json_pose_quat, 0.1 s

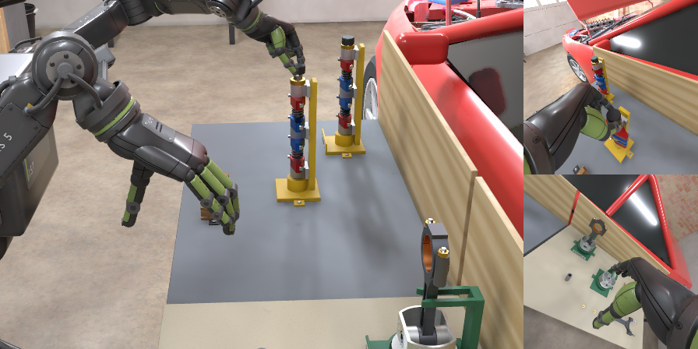R 398 -447 379, 0 0 -100, 100 0 0, 96, tips 15 -12 123, 21 106 124, 4 106 125, -13 107 122, -28 104 102. L 590 304 305, 43 -24 -87, -49 -87 -1, 12, tips 17 -28 124, 15 -65 125, 6 -45 63, -10 -43 56, -22 -42 51. Base. Camera 486 -1194 816, 1 89 -46, 100 -2 -2
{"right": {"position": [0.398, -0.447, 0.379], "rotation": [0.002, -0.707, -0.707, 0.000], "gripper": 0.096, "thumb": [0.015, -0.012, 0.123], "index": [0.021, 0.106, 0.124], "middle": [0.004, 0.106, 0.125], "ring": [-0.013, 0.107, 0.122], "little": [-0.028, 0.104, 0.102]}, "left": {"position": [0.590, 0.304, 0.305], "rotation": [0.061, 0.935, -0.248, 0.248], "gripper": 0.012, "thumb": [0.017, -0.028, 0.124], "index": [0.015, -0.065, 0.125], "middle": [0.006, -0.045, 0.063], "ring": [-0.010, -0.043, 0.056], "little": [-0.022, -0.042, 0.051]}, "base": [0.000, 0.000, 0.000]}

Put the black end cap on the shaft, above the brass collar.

{"left": {"position": [0.590, 0.305, 0.298], "gripper": 0.000, "thumb": [0.021, -0.066, 0.106], "index": [0.023, -0.026, 0.104], "ring": [-0.010, -0.042, 0.056], "little": [-0.021, -0.041, 0.051]}}
